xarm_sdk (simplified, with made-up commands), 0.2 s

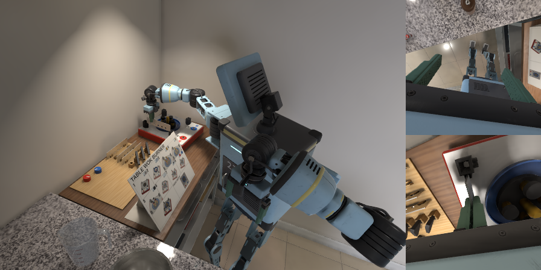R 73 -821 1026, 0 1 -100, -93 -37 0, 2. L 326 166 1287, 0 0 -100, 0 -100 0, 110. Base. Camera 762 402 1825, -59 -60 -54, -76 65 10
right.set_servo_cartesian([73.1, -820.5, 1026.3, 179.9, 0.4, -68.0])
right.set_gripper_position(18)
left.set_servo_cartesian([326.1, 165.7, 1286.8, 179.9, 0.0, 0.0])
left.set_gripper_position(850)
base.move(0.0, 0.0, 0.0)

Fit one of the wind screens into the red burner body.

right.set_servo_cartesian([72.8, -819.6, 1018.3, 179.9, 0.5, -68.0])
right.set_gripper_position(0)
left.set_servo_cartesian([326.1, 165.8, 1286.7, 179.9, 0.1, 0.0])
base.move(0.2, 0.1, 0.0)
